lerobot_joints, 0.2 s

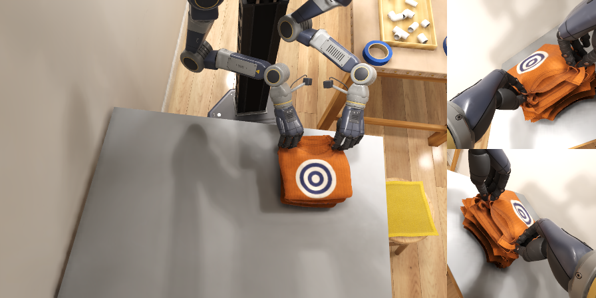R joints -92 -6 36 105 -36 -64 43, 391 29 866, 29 -3 -96, 92 29 27, 0, tips 18 39 124, 21 54 126, 4 51 125, -13 47 122, -28 49 109. L joints 62 -24 -34 114 33 -62 -55, 415 179 867, 26 -18 -95, -93 22 -30, 0, tips 16 -45 124, 21 -59 126, 1 -52 125, -13 -48 122, -27 -51 110. Torso joints 639. Base. Camera 818 -230 1890, -39 3 -92, 11 99 -1
{"right_j1.pos": -91.8, "right_j2.pos": -5.6, "right_j3.pos": 36.3, "right_j4.pos": 104.9, "right_j5.pos": -35.8, "right_j6.pos": -63.6, "right_j7.pos": 43.3, "right_grip.pos": 0, "right_thumb_x.pos": 18.3, "right_thumb_y.pos": 39.2, "right_thumb_z.pos": 124.1, "right_index_x.pos": 21.0, "right_index_y.pos": 54.4, "right_index_z.pos": 126.4, "right_middle_x.pos": 4.3, "right_middle_y.pos": 50.8, "right_middle_z.pos": 124.7, "right_ring_x.pos": -12.5, "right_ring_y.pos": 47.1, "right_ring_z.pos": 122.1, "right_little_x.pos": -28.0, "right_little_y.pos": 48.7, "right_little_z.pos": 109.4, "left_j1.pos": 62.5, "left_j2.pos": -23.7, "left_j3.pos": -33.8, "left_j4.pos": 113.5, "left_j5.pos": 33.5, "left_j6.pos": -61.9, "left_j7.pos": -55.0, "left_grip.pos": 0, "left_thumb_x.pos": 16.0, "left_thumb_y.pos": -45.2, "left_thumb_z.pos": 123.5, "left_index_x.pos": 21.1, "left_index_y.pos": -59.4, "left_index_z.pos": 125.7, "left_middle_x.pos": 1.1, "left_middle_y.pos": -52.4, "left_middle_z.pos": 125.1, "left_ring_x.pos": -12.8, "left_ring_y.pos": -48.4, "left_ring_z.pos": 121.7, "left_little_x.pos": -27.3, "left_little_y.pos": -50.6, "left_little_z.pos": 109.5, "t1.pos": 639.3, "forward.pos": 0.0, "left.pos": 0.0, "turn_left.pos": 0.0}

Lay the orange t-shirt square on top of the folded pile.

{"right_j1.pos": -91.9, "right_j2.pos": -6.1, "right_j3.pos": 35.9, "right_j4.pos": 105.1, "right_j5.pos": -35.9, "right_j6.pos": -63.8, "right_j7.pos": 43.9, "right_grip.pos": 0, "right_thumb_x.pos": 19.3, "right_thumb_y.pos": 68.2, "right_thumb_z.pos": 109.1, "right_index_x.pos": 20.0, "right_index_y.pos": 37.4, "right_index_z.pos": 118.3, "right_middle_x.pos": 4.3, "right_middle_y.pos": 46.8, "right_middle_z.pos": 121.7, "right_ring_x.pos": -13.5, "right_ring_y.pos": 53.1, "right_ring_z.pos": 122.1, "right_little_x.pos": -30.0, "right_little_y.pos": 54.7, "right_little_z.pos": 110.4, "left_j1.pos": 62.4, "left_j2.pos": -24.1, "left_j3.pos": -32.9, "left_j4.pos": 113.8, "left_j5.pos": 33.9, "left_j6.pos": -62.2, "left_j7.pos": -55.7, "left_grip.pos": 0, "left_thumb_x.pos": 19.0, "left_thumb_y.pos": -72.2, "left_thumb_z.pos": 108.5, "left_index_x.pos": 20.1, "left_index_y.pos": -42.4, "left_index_z.pos": 118.7, "left_middle_x.pos": 4.1, "left_middle_y.pos": -46.4, "left_middle_z.pos": 121.1, "left_ring_x.pos": -12.8, "left_ring_y.pos": -54.4, "left_ring_z.pos": 122.7, "left_little_x.pos": -29.3, "left_little_y.pos": -56.6, "left_little_z.pos": 110.5, "t1.pos": 639.2, "forward.pos": 0.1, "left.pos": 0.0, "turn_left.pos": 0.0}
